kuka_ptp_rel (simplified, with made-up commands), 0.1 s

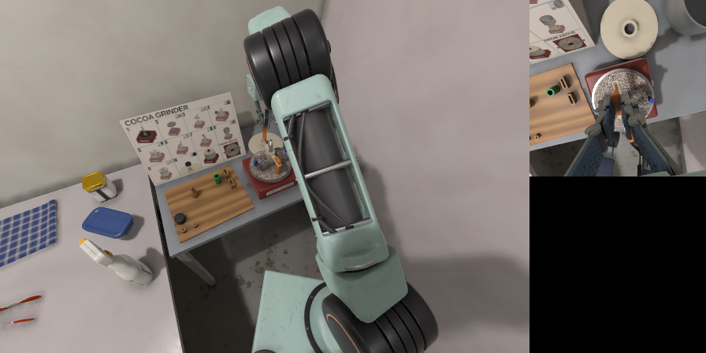R joints -38 48 -26 68 21 69 -23, 593 252 260, 0 1 -100, 58 -81 0, 11. Torso joints 333. Base. Camera -8 147 768, 58 10 -81, 17 -99 0

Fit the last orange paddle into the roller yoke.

PTP_REL {A1 0.04, A2 0.08, A3 0.15, A4 0.05, A5 -0.07, A6 -0.17, A7 -0.43}
GRIP(0.0)
